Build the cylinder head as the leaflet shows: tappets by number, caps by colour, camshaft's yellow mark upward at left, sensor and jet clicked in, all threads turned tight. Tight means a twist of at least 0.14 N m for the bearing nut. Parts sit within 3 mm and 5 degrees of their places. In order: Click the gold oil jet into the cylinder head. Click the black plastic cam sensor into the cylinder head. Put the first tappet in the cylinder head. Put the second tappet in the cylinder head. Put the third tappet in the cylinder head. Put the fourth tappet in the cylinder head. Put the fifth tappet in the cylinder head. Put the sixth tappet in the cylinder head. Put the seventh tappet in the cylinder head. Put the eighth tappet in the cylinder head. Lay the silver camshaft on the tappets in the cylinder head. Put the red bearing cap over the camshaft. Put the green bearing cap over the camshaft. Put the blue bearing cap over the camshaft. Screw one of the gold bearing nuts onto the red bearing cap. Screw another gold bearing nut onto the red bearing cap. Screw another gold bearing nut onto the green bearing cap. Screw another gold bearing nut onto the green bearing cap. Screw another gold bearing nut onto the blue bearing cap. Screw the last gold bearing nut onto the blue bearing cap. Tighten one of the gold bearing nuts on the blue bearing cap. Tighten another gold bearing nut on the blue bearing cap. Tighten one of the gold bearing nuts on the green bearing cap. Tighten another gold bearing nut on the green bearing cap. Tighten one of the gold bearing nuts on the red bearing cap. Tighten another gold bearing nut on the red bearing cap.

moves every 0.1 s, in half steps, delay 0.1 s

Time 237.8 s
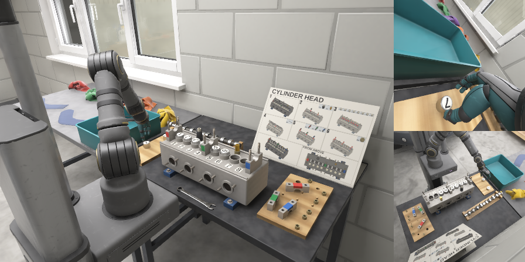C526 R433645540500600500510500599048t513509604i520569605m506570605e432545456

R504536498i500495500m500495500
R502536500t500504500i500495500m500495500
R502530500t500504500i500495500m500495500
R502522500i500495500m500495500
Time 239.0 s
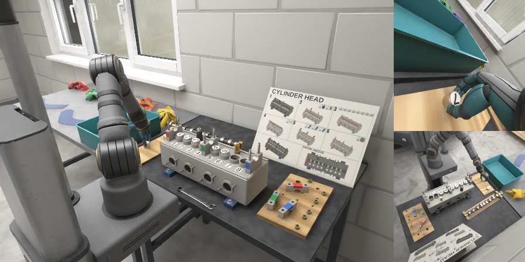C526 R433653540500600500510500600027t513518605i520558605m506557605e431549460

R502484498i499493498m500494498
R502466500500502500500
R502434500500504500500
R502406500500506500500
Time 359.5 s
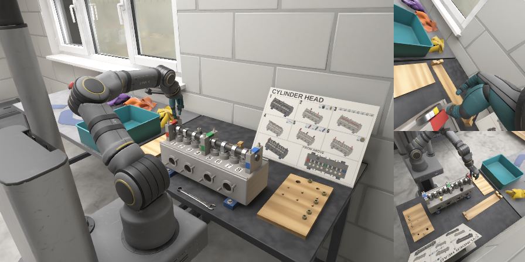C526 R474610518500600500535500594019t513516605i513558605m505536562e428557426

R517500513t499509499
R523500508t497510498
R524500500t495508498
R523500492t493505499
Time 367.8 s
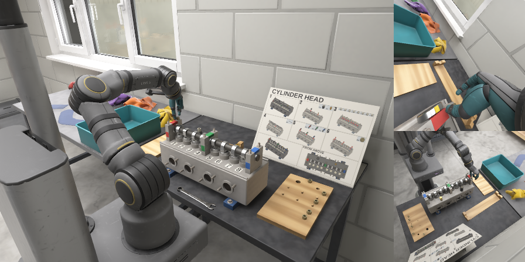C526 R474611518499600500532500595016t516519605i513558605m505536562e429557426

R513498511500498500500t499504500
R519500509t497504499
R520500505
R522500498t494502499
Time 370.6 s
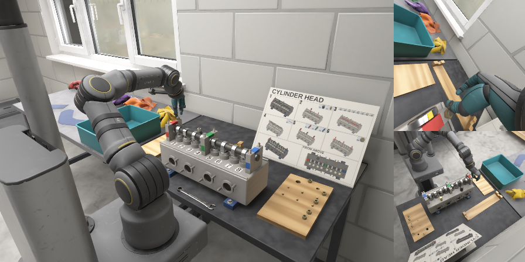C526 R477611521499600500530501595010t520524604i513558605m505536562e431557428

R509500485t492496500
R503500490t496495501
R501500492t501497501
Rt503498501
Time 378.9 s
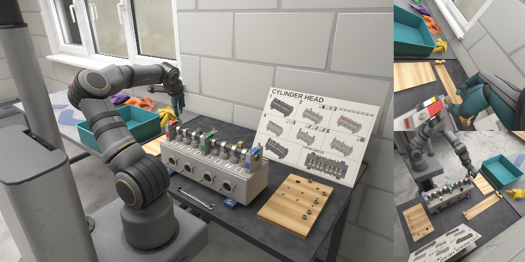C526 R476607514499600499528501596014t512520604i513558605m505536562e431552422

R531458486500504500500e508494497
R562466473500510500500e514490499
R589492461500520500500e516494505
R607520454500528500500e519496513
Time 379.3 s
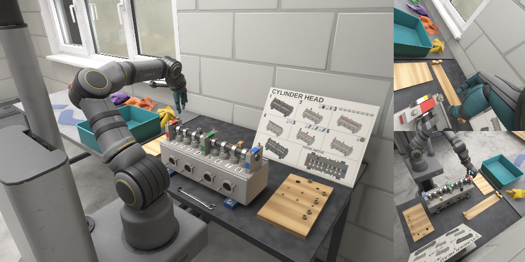C526 R483601511499600499532501595020t512517604i513562605m505536562e433550422

R617540449500534500500e520502521
R621544449500536500500e522506526
R620544447500538500500e526510530
R618544447500538500500e531512534
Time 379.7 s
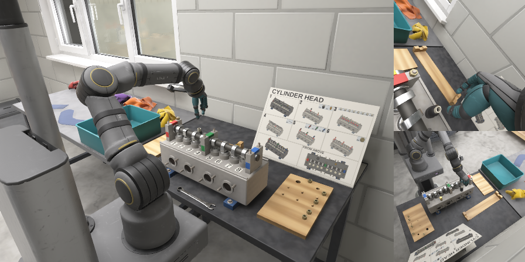C526 R501606504499600500548501588020t512517604i513562605m505536562e436550425

R618544447500538498500e535514538
R619544449500538498500e541518541
R619546449500538498500e547522545
R619544449500538500500e553526544
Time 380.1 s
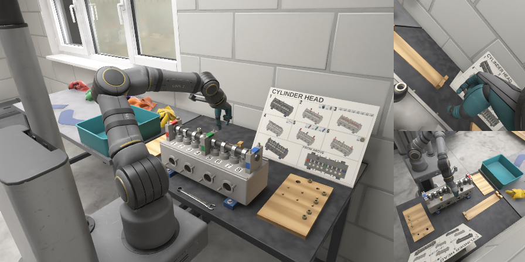C526 R525616493499600500570501572020t512517604i513562605m505536562e445554434

R617544449500536500500e557530544
R617544449500536498500
R617544449500536498500
R618544447500538498500
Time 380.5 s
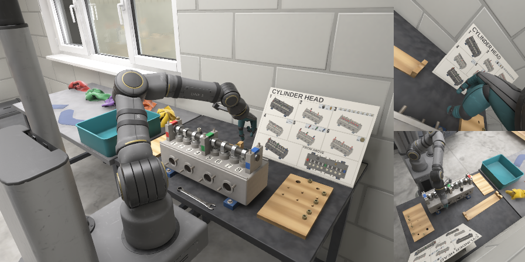C526 R546624484499600500584501554020t512517604i513562605m505536562e456560442

R618544447500538498500e577552536
R616544447500538498500e581558532
R617544449500538498500e584562524
R617544449502536500500e591566515
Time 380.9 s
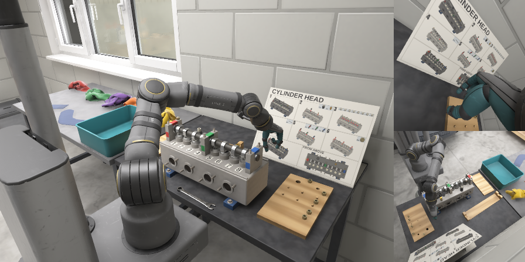C526 R567632475500600500595500532020t512517604i513562605m505536562e471569447

R617544449502534500500e595566505
R613546450500530498500
R595550459500520498500
R574552468500510498500
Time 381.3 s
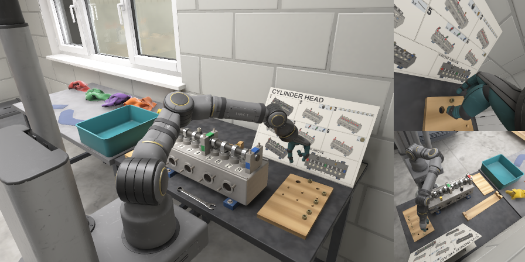C526 R588640465500600499599500512020t512517604i513562605m505536562e488581447

R541544483
R518534493
R502522500
R500512500
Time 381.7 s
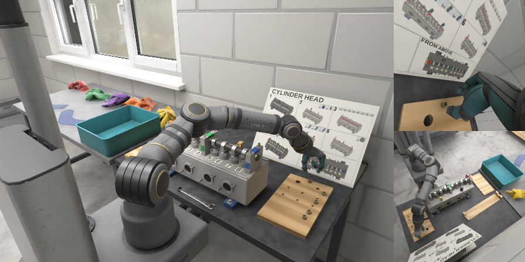C526 R595648462500600500600500509020t512517604i513562605m505536562e494585445

R500506500
hold
hold
hold
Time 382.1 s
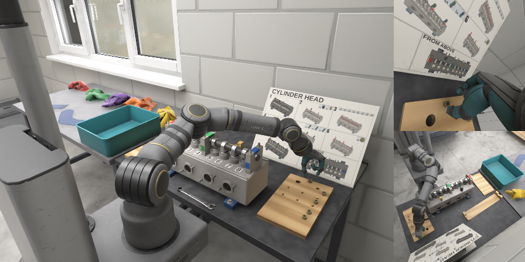C526 R595650462500600500600500509020t512517604i513562605m505536562e494586445

R500510498t501504500i500497500
R498520496500498500500t501506500i500495500
R498530496500496500500i500495500
R498530498t500505500i500495500
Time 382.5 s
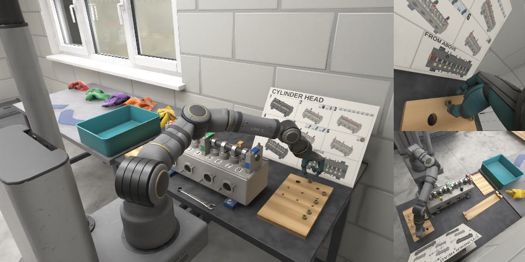C526 R595653462500600500599500510013t513521604i513558605m505536562e494586445

R500526498500496500500t500504500i500495500
R500518500i500495500
R500510500t499504500i500494500
Rt500504500i501494500
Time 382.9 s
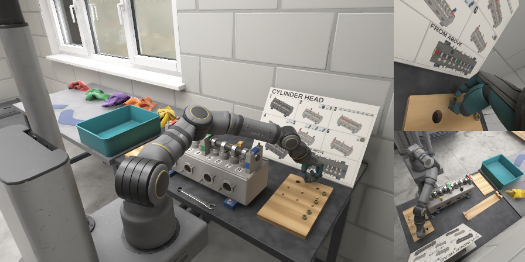C526 R595656462500600500599500512006t513525604i513553606m505536562e495588445

Rt500504500i501494500
Rt500504500i501493500
Rt500503499i500495498
Rt500507497i501491496m500500499
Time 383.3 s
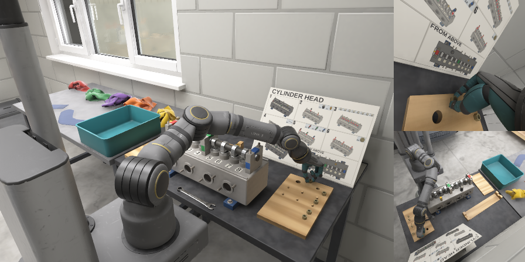C526 R595656462501600500599499512003t513527605i513550607m505536562e495587445

Rt501511496i502488495m500500497
R500498498i502489496
R500486498m500500497e496502502
R500466500m500500497
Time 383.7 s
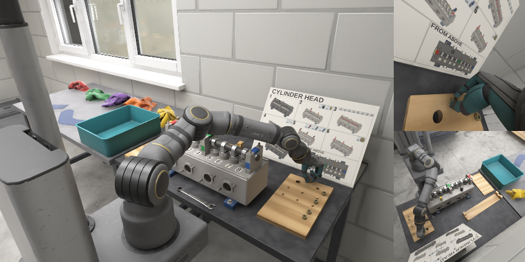C526 R595656462500600500599500512002t512528604i513549605m505536559e495587445

R500434500
R500404500
R500384498t502511497m500500497
R496374500
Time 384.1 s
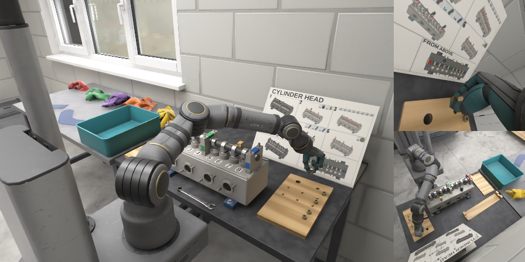C526 R595644462500600500599500512002t512528604i513549605m506536557e493584445

R488372503e481452493
R477372508e474456496
R457380513m500501498e458456501
R437392521500498500500
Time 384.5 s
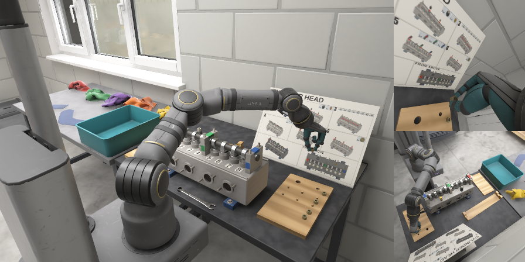C526 R591618463501600500599499512002t513528604i513549606m506537554e488572444

R416412526500496500500
R400432531500494502500
R388454536500492502500e398472504
R381472539500492502500e394484502
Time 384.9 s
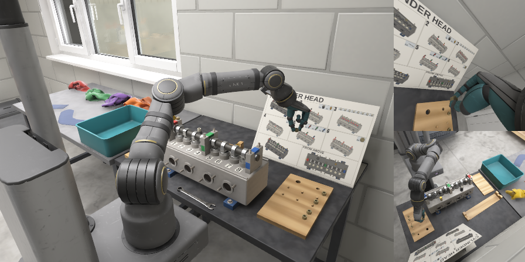C526 R576605468501600500599499515003t513528604i513549606m506537553e477566444

R377486541498492500500
R377494541498492500500
R377496539498492500500
R377498539500492502500e398508481
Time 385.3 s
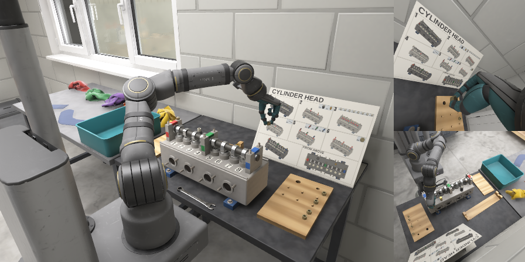C526 R551603476501600500598499520003t513528604i513549606m506537553e452563443

R377498539500492502500e402516479
R377498539500492502500
R379498539
R379496539500494502500
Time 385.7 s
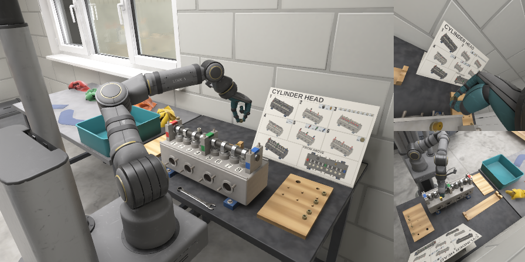C526 R528602484501600500597499525003t513528604i513549606m506537553e435566438

R379498541498492500500
R377496541500492500500e433530465
R377498539500492500500e439532464
R379496539500492502500e447530466
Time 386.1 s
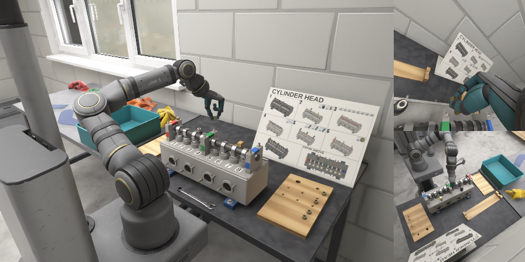C526 R509602490501600500596499529003t513528604i513549606m506537553e425570433

R379496539500492502500
R379496539500492502500
R379498541500492502500
R383498539498494502500
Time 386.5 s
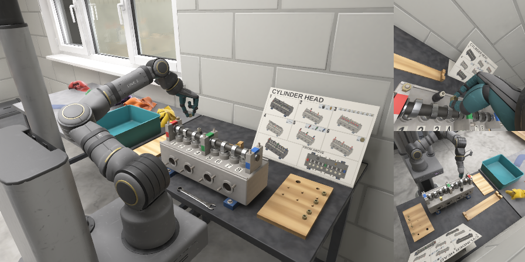C526 R486601497501600500594499534003t513528604i513549606m506537553e416575427

R398506534498496502500e481522485
R418514526
R451522516500498500500
R479522508
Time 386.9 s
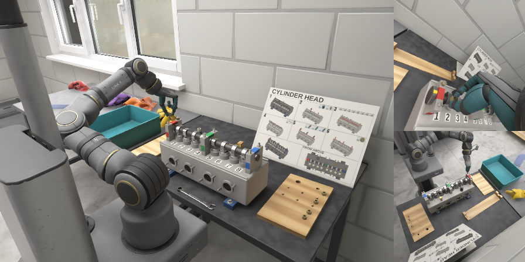C526 R468603503500600500593500536003t513528604i513549606m506537553e412578424

R498518502
R504512500500500502500
R504508500
hold
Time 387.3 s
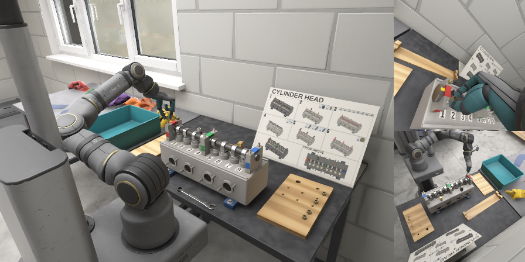C526 R466606504500600500593500536003t513528604i513549606m506537553e411580423

R502502500
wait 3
R504500500
R504504500
R504506500
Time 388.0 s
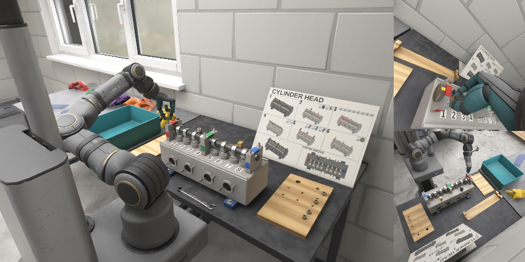C526 R466606504500600500593500536003t513528604i513549606m506537553e411580423

R502508500
R502508500
R502508498
R502508498
